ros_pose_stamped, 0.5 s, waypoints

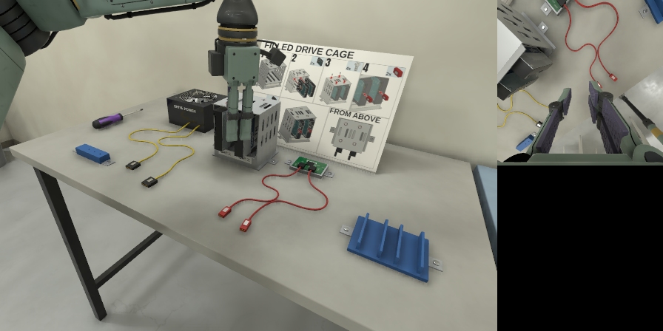R 649 -118 158, 1 1 -100, -75 -66 -1, 30. Base. Camera 202 -330 368, 80 32 -51, 40 -92 4
pose: {position: {x: 0.6495, y: -0.1178, z: 0.1581}, orientation: {x: -0.911, y: 0.412, z: -0.002, w: 0.005}}
gripper: {position: 0.0298}
base: {forward: 0.0000, left: 0.0000, turn_left: 0.000}

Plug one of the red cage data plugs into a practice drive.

pose: {position: {x: 0.5940, y: -0.1342, z: 0.0509}, orientation: {x: -0.995, y: 0.097, z: 0.000, w: 0.001}}
gripper: {position: 0.0300}
base: {forward: 0.0001, left: 0.0000, turn_left: 0.000}
